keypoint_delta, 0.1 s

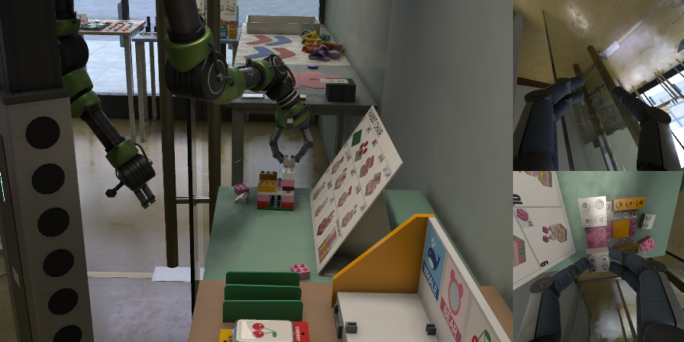R 99 553 1481, -4 100 -1, -100 -4 6, 25, tips 0 -21 144, 12 21 146, -12 21 146. L -324 712 1570, 8 78 62, -67 -42 61, 41, tips 0 29 145, 12 -28 147, -12 -28 147. Base. Camera 1436, 1 37 93, 100 -2 0

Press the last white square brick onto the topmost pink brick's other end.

R500501500486499501515500499t500530485i500473488m500472488 L500500500497498503503502497t500500500i500499500m500499500 B500500500
